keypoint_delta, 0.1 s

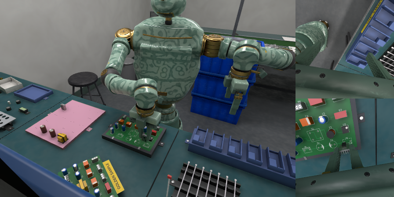R -4 512 520, -1 100 1, 90 1 -43, 23. L 347 404 605, 0 100 1, -21 1 -98, 110. Base. Camera 574, 1 54 84, 100 -2 0

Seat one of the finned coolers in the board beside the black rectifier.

R504506497508501496497500501 L499500500 B500500500
